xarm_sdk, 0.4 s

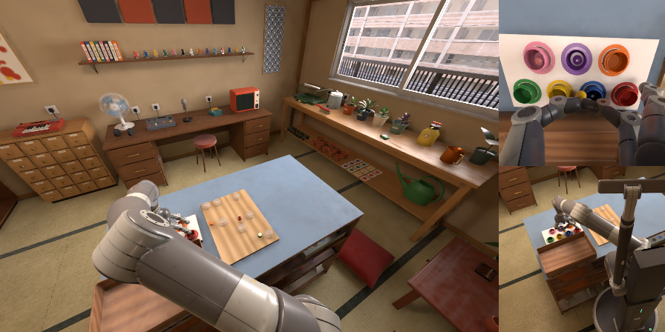R 575 401 85, 0 0 -100, 17 -99 0, 0, tips 0 -13 158, 30 106 171, 0 8 161, -30 105 171. Base. Camera 24 135 853, 77 -20 -61, -25 -97 0
arm.set_servo_cartesian([574.9, 401.2, 85.5, 179.9, 0.0, 9.8])
arm.set_gripper_position(0)
arm.move_thumb(0.0, -13.1, 158.3)
arm.move_index(30.3, 105.7, 170.8)
arm.move_middle(0.0, 7.7, 160.6)
arm.move_ring(-30.3, 105.2, 171.2)
base.move(0.0, 0.0, 0.0)

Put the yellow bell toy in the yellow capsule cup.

arm.set_servo_cartesian([552.7, 447.9, 80.0, 180.1, 0.1, 9.8])
arm.move_thumb(0.0, -10.9, 156.7)
arm.move_index(30.3, 106.1, 170.7)
arm.move_middle(0.0, 2.9, 157.9)
arm.move_ring(-30.3, 105.7, 170.7)
